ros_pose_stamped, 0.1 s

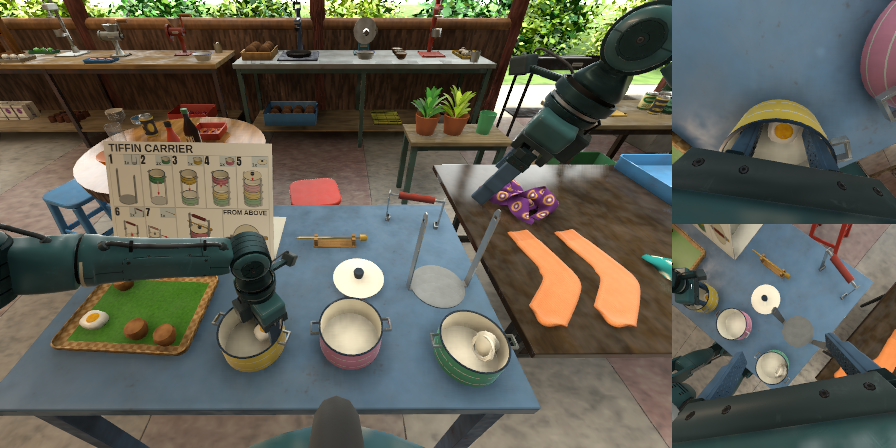R 508 -250 1150, 24 31 -92, 78 -63 -1, 110. L 430 143 845, -1 2 -100, -75 -66 0, 53. Base. Head 0 40. Camera 114 0 1386, 77 0 -64, 0 -100 0
right_pose: {position: {x: 0.5080, y: -0.2495, z: 1.1498}, orientation: {x: -0.885, y: -0.421, z: -0.178, w: 0.090}}
right_gripper: {position: 0.1100}
left_pose: {position: {x: 0.4300, y: 0.1425, z: 0.8446}, orientation: {x: -0.910, y: 0.414, z: 0.010, w: 0.005}}
left_gripper: {position: 0.0535}
base: {forward: 0.0000, left: 0.0000, turn_left: 0.000}
head: {pan: 0.001, tilt: 0.698}

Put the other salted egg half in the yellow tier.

right_pose: {position: {x: 0.5082, y: -0.2496, z: 1.1497}, orientation: {x: -0.885, y: -0.421, z: -0.178, w: 0.089}}
left_pose: {position: {x: 0.4300, y: 0.1425, z: 0.8556}, orientation: {x: -0.910, y: 0.414, z: 0.011, w: 0.005}}
base: {forward: 0.0000, left: 0.0002, turn_left: 0.000}
head: {pan: 0.003, tilt: 0.698}
